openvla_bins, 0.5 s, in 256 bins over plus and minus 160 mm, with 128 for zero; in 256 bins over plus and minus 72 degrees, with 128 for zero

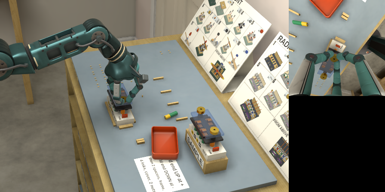R -66 10 1300, -1 80 60, -97 13 -20, 15, tips 0 -19 152, 7 4 147, -18 10 152. Base. Camera 1737, 2 -80 -61

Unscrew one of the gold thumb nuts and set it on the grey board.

127 127 131 127 171 161 39 128 122 129 131 130 129 122 131 129 128 128 128
